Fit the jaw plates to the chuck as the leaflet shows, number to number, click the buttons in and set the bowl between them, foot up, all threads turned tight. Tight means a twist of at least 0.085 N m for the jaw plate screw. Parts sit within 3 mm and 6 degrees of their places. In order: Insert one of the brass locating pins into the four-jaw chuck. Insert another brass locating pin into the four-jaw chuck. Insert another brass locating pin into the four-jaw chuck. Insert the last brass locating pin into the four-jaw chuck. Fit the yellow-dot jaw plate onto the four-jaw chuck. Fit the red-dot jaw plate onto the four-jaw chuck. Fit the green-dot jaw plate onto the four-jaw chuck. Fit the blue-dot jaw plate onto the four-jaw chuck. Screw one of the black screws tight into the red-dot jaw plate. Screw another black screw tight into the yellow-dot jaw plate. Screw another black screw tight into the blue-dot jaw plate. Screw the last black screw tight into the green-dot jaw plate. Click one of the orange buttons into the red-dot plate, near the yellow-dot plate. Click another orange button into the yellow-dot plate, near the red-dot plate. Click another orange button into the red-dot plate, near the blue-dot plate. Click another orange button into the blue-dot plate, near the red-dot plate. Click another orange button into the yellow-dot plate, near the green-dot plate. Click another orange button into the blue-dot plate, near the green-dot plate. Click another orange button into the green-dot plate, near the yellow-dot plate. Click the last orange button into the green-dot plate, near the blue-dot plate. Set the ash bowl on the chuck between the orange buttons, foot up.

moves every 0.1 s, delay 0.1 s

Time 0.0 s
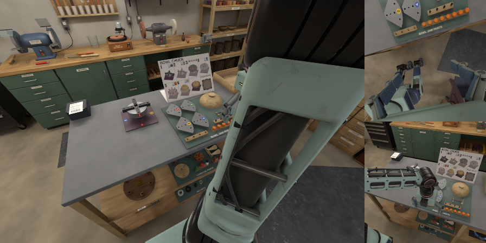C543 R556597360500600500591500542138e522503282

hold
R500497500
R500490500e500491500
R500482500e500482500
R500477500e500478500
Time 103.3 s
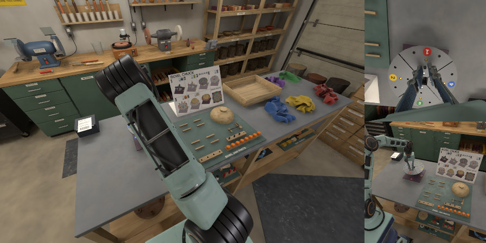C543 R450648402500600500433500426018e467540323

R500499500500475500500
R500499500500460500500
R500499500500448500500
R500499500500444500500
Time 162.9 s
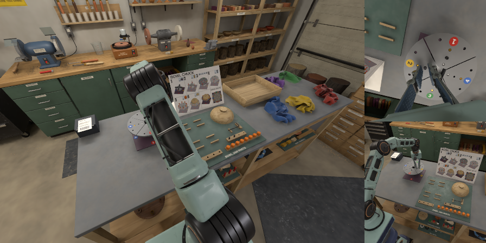C543 R456648418500600501447500415020e474549336

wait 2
R500490500
R503481499499498500504
R521481497500492500500
R542490495500485500500
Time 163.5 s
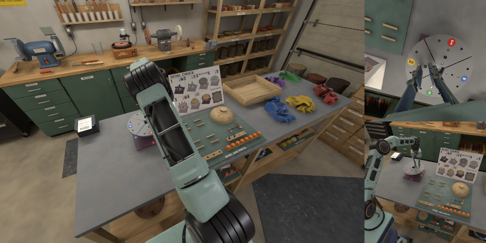C543 R458643418500600500450500414024e475547336

R556499493500480500500
R563504492500478500500
R564508492500477500500
R564510492500477500500
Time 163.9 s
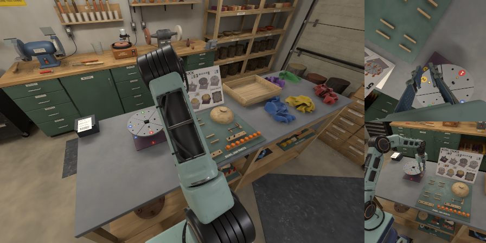C543 R482643415500600500477500403024e485537334

R564512492500477500500e537490504
R563512492500477500500
R563513492500477499500
R563513492500477499500
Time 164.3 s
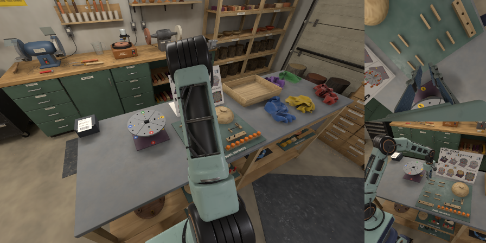C543 R510648411499600500511500401024e501532335

R562513492500478500500
R564513492500478500500
R564513492500477499500
R564512492500477499500
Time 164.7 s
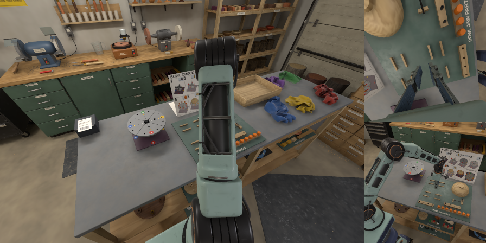C543 R538654407500600500544500410024e516533337

R562512493500477500500
R563513492500477500500
R559512492501479500500
R552510493501482499500
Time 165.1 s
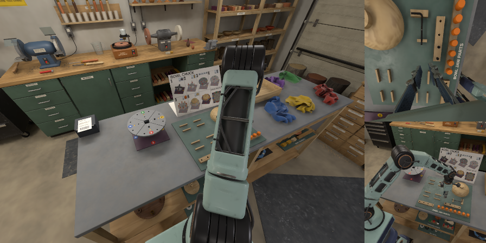C543 R565660403499600500571500430024e533537338

R539508495500486499500
R525506497500491499500
R512502499500496500500
R503500500
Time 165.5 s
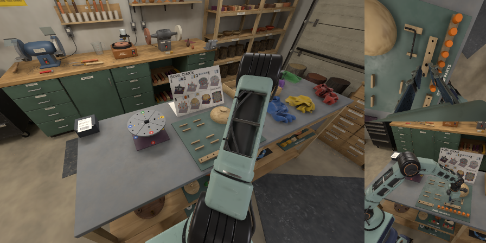C543 R580663401500600500583500444024e544541337

hold
R499500500500500499500
hold
hold
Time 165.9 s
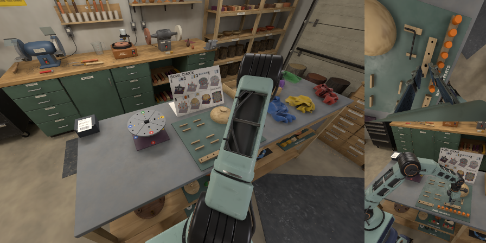C543 R580663401500600500583500444024e545541338

hold
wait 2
R500506500
R501512499
R501514499
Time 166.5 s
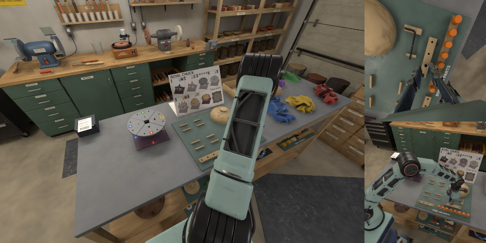C543 R580663401500600500583500444024e545542338

R500512499
R500507500
hold
hold
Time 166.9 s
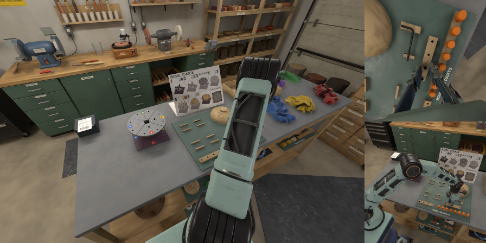C543 R580668400500600500583500444024e546544339

R500500500500500500476
hold
hold
hold
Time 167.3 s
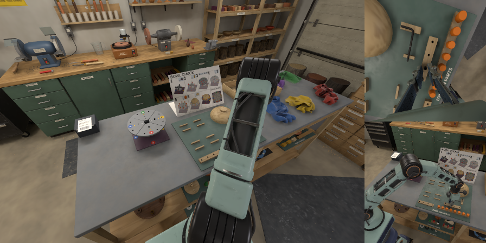C543 R580668400500600500583500444013e546544339

hold
hold
hold
hold
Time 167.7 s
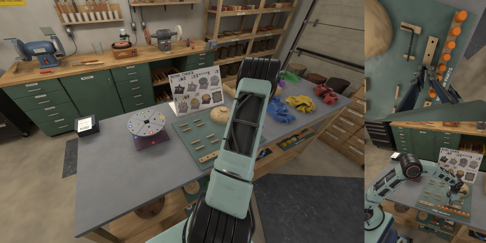C543 R580668400500600500583500444008e546544339

R500488500
R498477499500498500500
R486472499500490500500
R471474501500480500500
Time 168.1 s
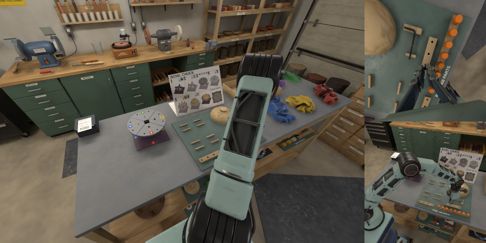C543 R579662400500600500585500447008e545541338

R454479502500469500500
R442485502499460500500
R436487502499455500500
R435487502500454500500
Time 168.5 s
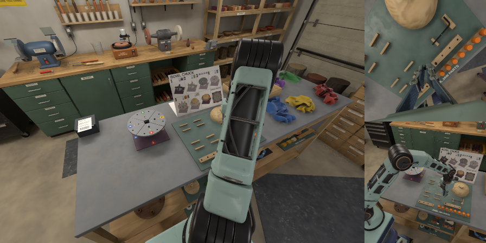C543 R558653401500600500600500495008e538532333

R436487502500455500500e487489493
R435487502500454500500
R435487502499454500500
R436488502499455500500
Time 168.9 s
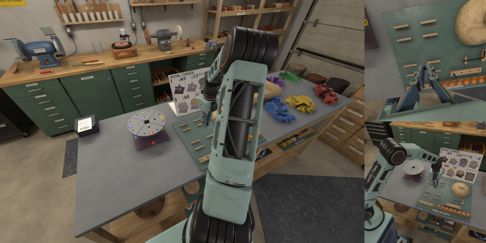C543 R530648403501600501580499560008e531527330

R435487502500454501500
R436487502500454501500
R436487502500455500500
R436488503500455500500
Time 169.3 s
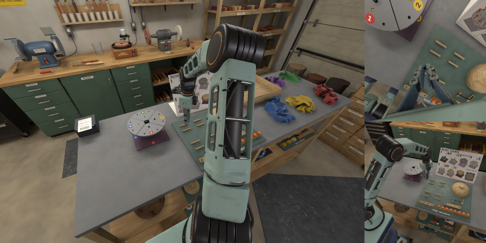C543 R505643404500600500531500595008e524526330

R434490503500453500500
R435492503500454500500
R435495502500455500500
R434498503500454501500
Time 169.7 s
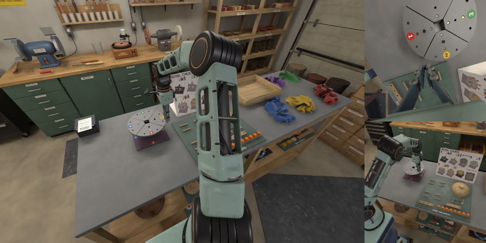C543 R473638405501600500456500590008e515531335

R434499503500454501500
R438499503500456500500
R447499502501462500500
R456500501501469501500
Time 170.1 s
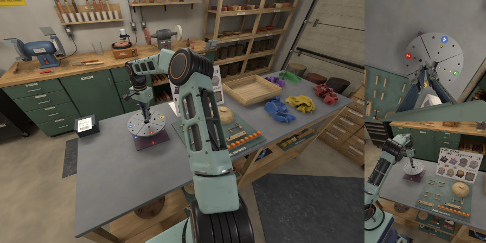C543 R445637406501600499409501542008e503542343

R470500501500478501500
R481499501500486501500
R491499501
R498500500
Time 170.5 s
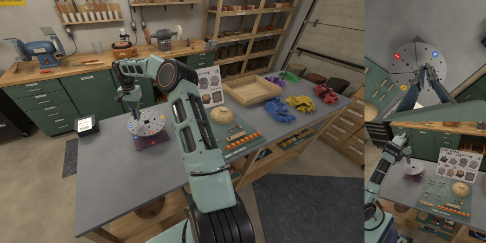C543 R434637407500600500401500514008e494549345

R500500500500500500500
hold
hold
hold
hold
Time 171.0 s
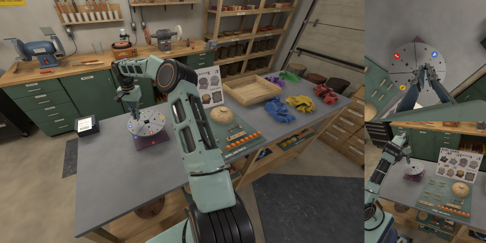C543 R433637407500600500401500513008e494549345

hold
R500509501
R499517501
R499519501
R500514500
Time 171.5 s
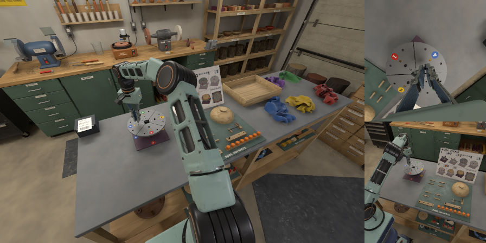C543 R433642407500600500401500514008e493551346

R500507500
hold
hold
hold
R500506500
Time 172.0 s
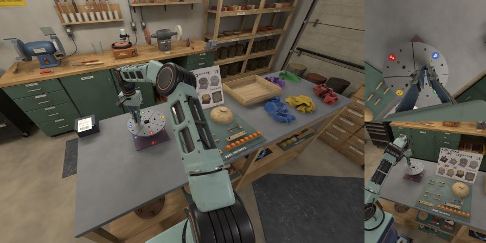C543 R433645407500600500401500514008e493552347

R500511500
R500509500
R500503500500502500500
R500501501501512500500
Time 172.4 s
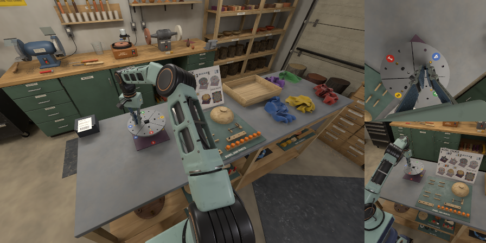C543 R433648407500600500401500514008e493553347

R500501500500525500500e499499499
R500501500500540500500
R500501500500552500500
R500501500500557500500
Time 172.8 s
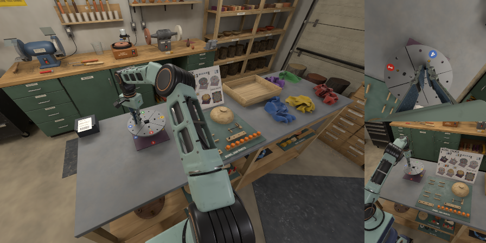C543 R433648407500600500412500547008e492553346

R500502500500558500500
R500502500500558500500
R500502500500558500500
R500502499500559500500
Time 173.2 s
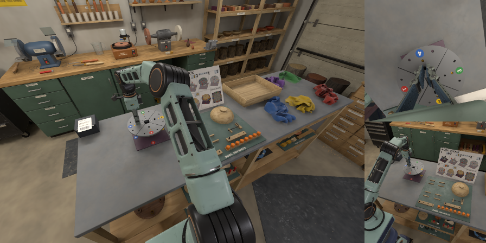C543 R433648408500600500478500598008e488550344

R500502499500559500500
R500502499500558500500
R500502499500558500500
R500502499500558501500e493497496
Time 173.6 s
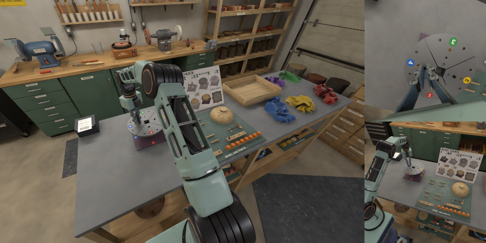C543 R433648408500600500552500585008e483548341

R499502499500559501500
R499502498499559500500
R499502498499557500500
R499502498499558500500
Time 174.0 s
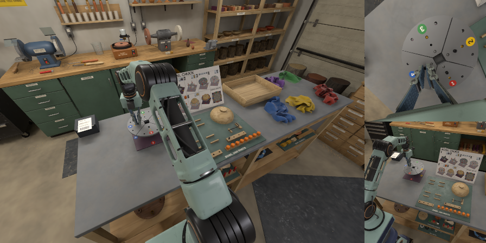C543 R433648408500600501600500504008e479547338

R499502498499558500500
R498503498500559500500
R498503498500558500500
R498503498499558501500
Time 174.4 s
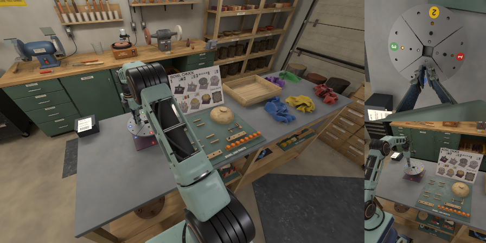C543 R433648408500600500567500426008e474547336

R498503498499558501500
R498503498500559500500
R498503498499557500500
R498503498499546500500
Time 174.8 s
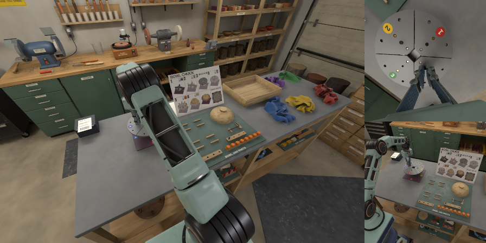C543 R433647408500600501487501401008e470547333

R498503498499532500500
R498503498500518500500
hold
hold
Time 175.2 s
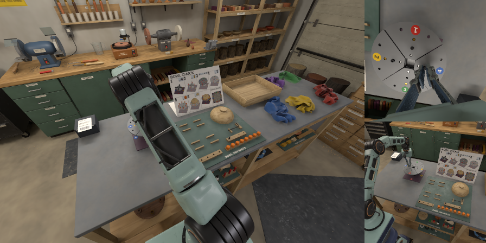C543 R434647408500600501440500420008e467548331

R498503499499499500510
hold
hold
hold
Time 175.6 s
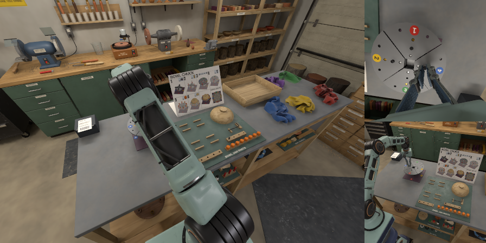C543 R433647408500600500439500421014e467548331

R499503500500497500500
R499502500500487500500
R499502500500474500500
R499502500500459500500
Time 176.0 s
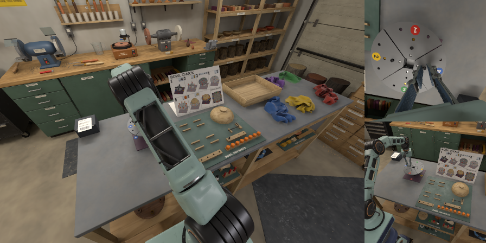C543 R433647408500600500444501417017e467548331

R499502500500447500500
R499501500500441500500
R500499500500442500500e515498509
R501499500500442500500
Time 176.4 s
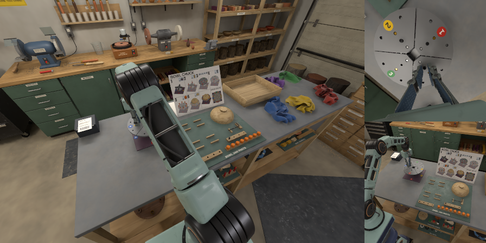C543 R433648407500600500513500401018e471547333

R501500501500442500500
R500500500500441500500
R499500500500442500500
R500499500500442500500
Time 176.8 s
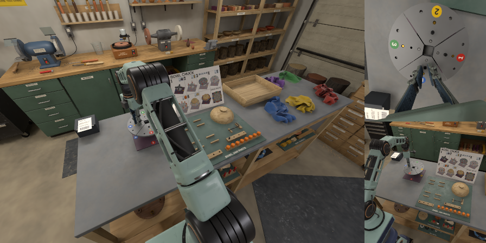C543 R433648407500600500584500446018e476547336

R501500500500442500500
R500500500500441500500
R500500500500443500500
R500500500500442499500
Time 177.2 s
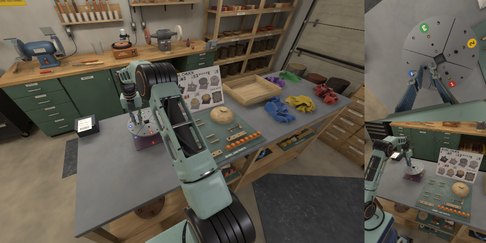C543 R433648407500600500595500530018e481547339

R500500500500442499500
R500500501500441500500
R501500501500441500500
R501500500500442500500
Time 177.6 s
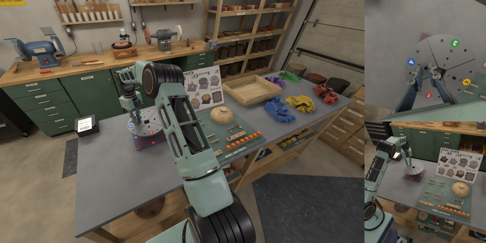C543 R433648407500600500538500592018e485549342

R500500500500443500500
R500500500500442500500
R500500500500442500500e511507508
R500500500500443499500
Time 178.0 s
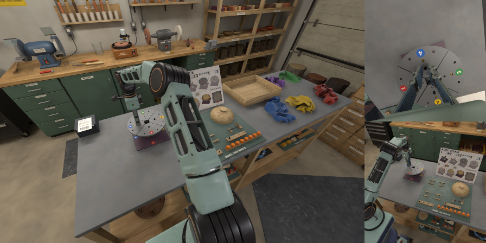C543 R433648407500600500453500588018e489550344

R500500500500444500500
R499500500500454500500
R501500500500467500500
R500500500500482500500
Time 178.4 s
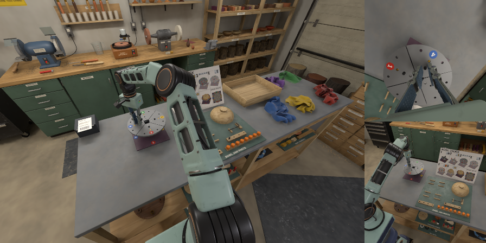C543 R433648407500600500404500529018e493553347

R500501500500494500482
hold
hold
hold
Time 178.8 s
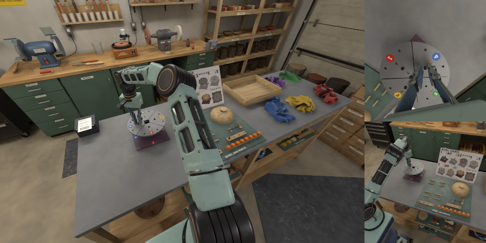C543 R433648407500600500401500513012e493554347

hold
hold
R500500500500502500500
R500500500500512500500
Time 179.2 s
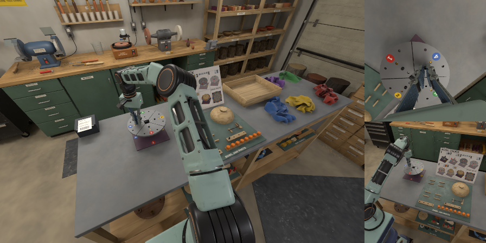C543 R433648407500600500401500513008e493554347

R500500500500525500500
R500500500500540500500
R500500500500552500500
R500500500500557500500
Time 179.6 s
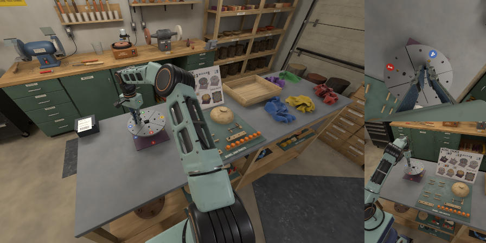C543 R433648407500600500412500547008e492552346

R500500500500559500500
R500500500500559500500e493496495
R500501500500559500500
R500501500500558500500
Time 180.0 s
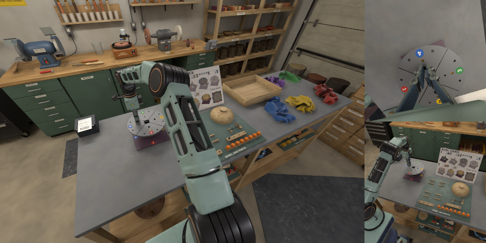C543 R433648407500600500478500598008e488550344

R500501500500558500500
R500501500500558500500
R500501500500559500500
R500501500500558500500
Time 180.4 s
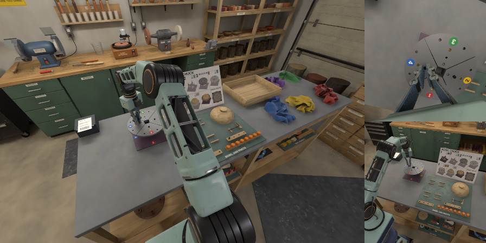C543 R433648408500600500561500579008e484549341

R500501500500558500500
R500501500500558500500
R500501500500558500500
R500501500500558500500
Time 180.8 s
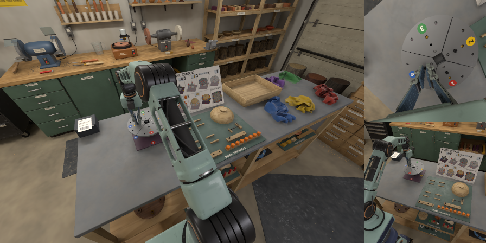C543 R433648408500600500599500515008e479547338

R500501500500559500500
R500501500500558500500
R500502500500559500500e492500496
R500502500500558500500
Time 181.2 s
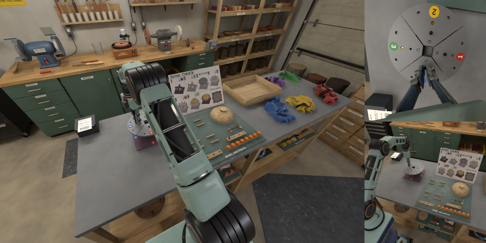C543 R433648408500600500568500426008e474547335

R500502500500557500500
R500502500500559500500
R500502500499556500500
R500502500499545500500
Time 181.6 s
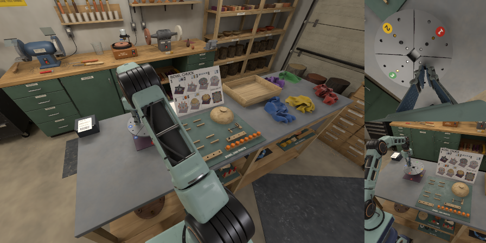C543 R434648408500600500486500401008e470548333

R500502500500534500500
R500502500500518500500
hold
hold
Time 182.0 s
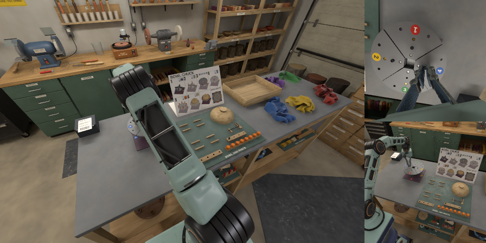C543 R434648408500600500439500421008e468548332

R500502500500499499510
hold
R500502500500500500500
hold
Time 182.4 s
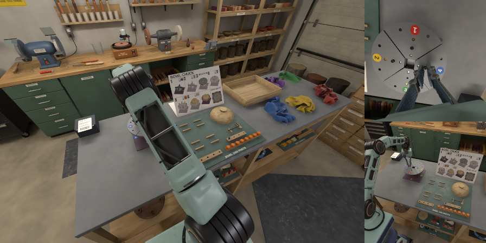C543 R434648408500600500439501421016e467549332

R499502500500497500500
R499501500500487500500
R499501500500474500500
R500501500500459500500
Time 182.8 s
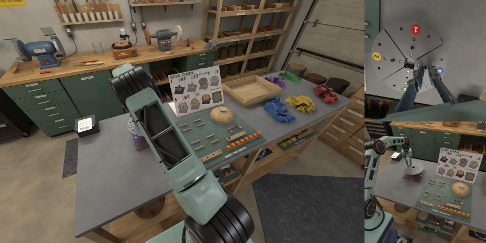C543 R433648408500600500444500417017e468549332

R500500500500447500500
R500499500500442500500
R500499500500442500500
R500500500500441500500
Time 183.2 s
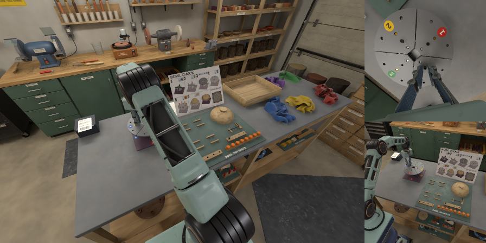C543 R433648408500600500512500401018e471548334

R500500500500442500500
R500500500500442500500
R500500500500441500500
R501500500500442500500
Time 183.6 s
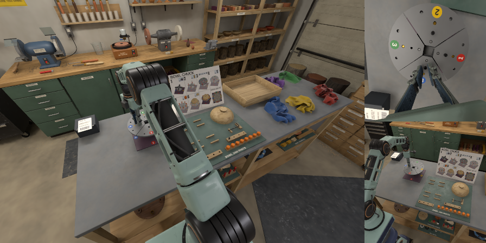C543 R433648408500600500584500446018e476548336

R500500500500443500500e514501507
R500500500500443500500
R500500500500442500500
R500500500500442500500
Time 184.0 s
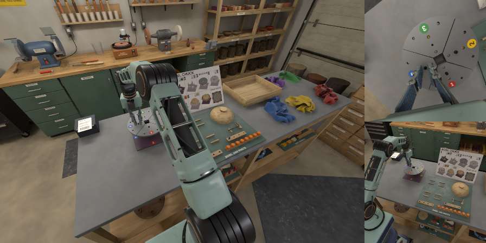C543 R433648408500600500595500530018e481548339

R500500500500442500500
R500500500500441500500
R500500500500441500500
R500500500500442499500
